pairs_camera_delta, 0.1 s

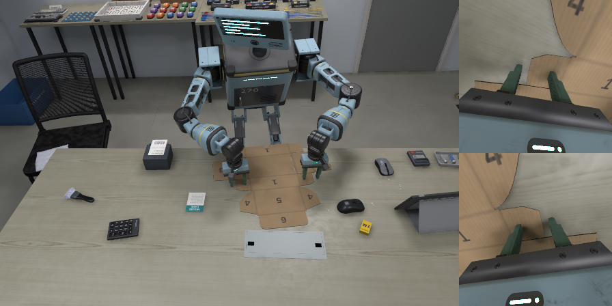R 39 136 1589, 13 74 66, -99 14 4, 50. L 369 105 1592, 0 75 66, -100 5 -6, 50. Base. Camera 1169, -6 -75 -66

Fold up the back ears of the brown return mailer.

R: position x=+6 y=+1 z=+1 rotation rx=+0.5 ry=+0.5 rz=+0.1 | L: position x=-6 y=+2 z=+1 rotation rx=+0.2 ry=-0.7 rz=+0.0 grip=+1 | base forward=+0 left=+0 turn_left=+0.0
